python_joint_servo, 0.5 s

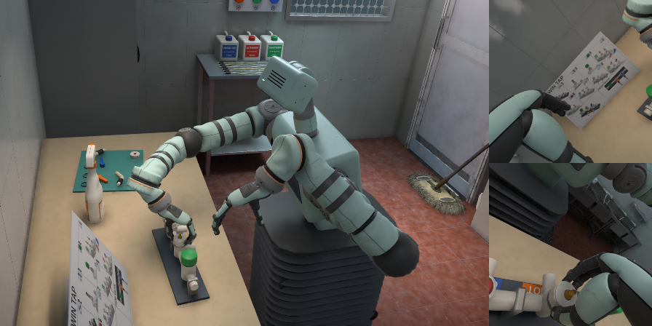R joints 98 14 -60 58 150 -116 -46, 485 101 92, 0 0 -100, -87 49 0, 30, tips 13 18 104, 20 60 105, 5 60 105. L joints -10 101 71 120 137 -113 76, 406 365 329, -1 0 -100, -100 0 1, 81, tips 13 10 103, 18 -89 104, 3 -90 105. Torso joints 127. Base. Camera 676 1163 973, -28 -82 -50, -96 27 8
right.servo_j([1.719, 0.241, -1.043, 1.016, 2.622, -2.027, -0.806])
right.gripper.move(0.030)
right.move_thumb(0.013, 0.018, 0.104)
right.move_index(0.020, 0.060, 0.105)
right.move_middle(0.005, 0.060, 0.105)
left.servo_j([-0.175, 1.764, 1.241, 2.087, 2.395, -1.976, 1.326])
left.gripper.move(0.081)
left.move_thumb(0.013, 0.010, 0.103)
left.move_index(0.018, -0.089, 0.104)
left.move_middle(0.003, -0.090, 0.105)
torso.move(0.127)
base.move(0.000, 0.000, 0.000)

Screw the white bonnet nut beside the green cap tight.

right.servo_j([1.618, 0.506, -1.081, 1.543, 2.038, -1.334, -0.096])
right.gripper.move(0.015)
right.move_thumb(0.014, 0.033, 0.100)
right.move_index(0.019, 0.052, 0.103)
right.move_middle(0.005, 0.052, 0.102)
left.servo_j([-0.175, 1.762, 1.241, 2.087, 2.395, -1.976, 1.325])
